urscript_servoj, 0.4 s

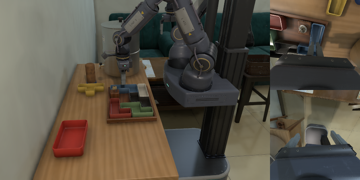R joints 19 -38 -36 124 -35 73 32, 73 -443 181, 0 1 -100, -98 -21 0, 110. L joints -23 34 -6 109 -22 45 40, 418 102 65, 0 0 -100, 10 -100 0, 7. Torso joints 430. Base. Camera 438 1136 556, -7 -88 -46, -100 8 0
servoj([0.3397, -0.6576, -0.6280, 2.1717, -0.6030, 1.2748, 0.5519]) # right
rq_move(0) # right
servoj([-0.4018, 0.5974, -0.1099, 1.9087, -0.3925, 0.7850, 0.7049]) # left
rq_move(238) # left
set_torso([0.430])
set_base([0.000, 0.000, 0.0000])

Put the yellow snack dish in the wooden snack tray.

servoj([-0.4550, 0.6621, -0.2277, 1.6608, -0.2495, 0.9405, 1.0938]) # left
rq_move(240) # left
set_base([0.000, 0.000, -0.0005])
